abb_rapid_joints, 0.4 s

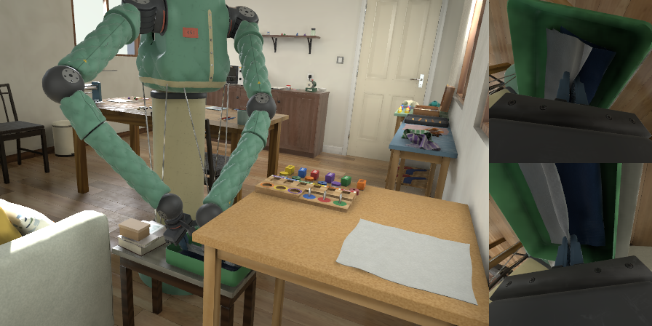R joints 57 39 -117 83 -82 35 0, 559 -206 476, -24 35 -91, 51 -75 -42, 3. L joints 52 -8 -108 37 73 -79 -88, 685 -115 475, -24 35 -91, 52 -75 -42, 6. Torso joints 759. Base. Camera 1692 -602 1151, -84 46 -28, 47 88 5
T_ROB_R: MoveAbsJ [56.9,38.6,-117.5,82.8,-81.8,35.3,-0.3], vmax, fine, tool0;
T_ROB_R: g_MoveTo 2.7;
T_ROB_L: MoveAbsJ [52.0,-8.4,-108.4,36.8,73.5,-78.6,-88.4], vmax, fine, tool0;
T_ROB_L: g_MoveTo 6.1;
Set_torso [758.5];
Set_base [0.0,0.0,0.0];

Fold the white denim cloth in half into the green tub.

T_ROB_R: MoveAbsJ [56.9,38.7,-117.3,82.7,-81.6,35.4,-0.6], vmax, fine, tool0;
T_ROB_R: g_MoveTo 22.7;
T_ROB_L: MoveAbsJ [52.0,-8.4,-108.3,36.8,73.5,-78.8,-88.5], vmax, fine, tool0;
T_ROB_L: g_MoveTo 22.5;
